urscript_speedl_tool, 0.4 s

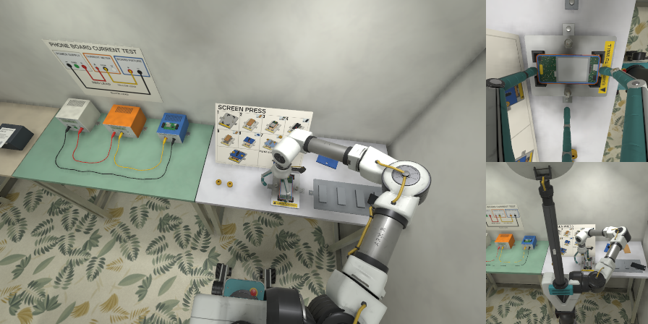R 158 973 433, 4 100 0, -61 2 -79, 128, tips 0 -75 199, 67 41 199, -49 29 201. Base. Camera 996, 0 87 50, 100 0 0

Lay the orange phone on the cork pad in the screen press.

speedl(in_tool([-0.002, 0.001, 0.000, 0.00, 0.00, 0.00]), a=5)
rq_move(47)
set_thumb([0.000, -0.021, 0.000])
set_index([0.018, 0.008, -0.001])
set_middle([-0.031, 0.018, -0.002])
set_base([0.000, 0.000, 0.000])
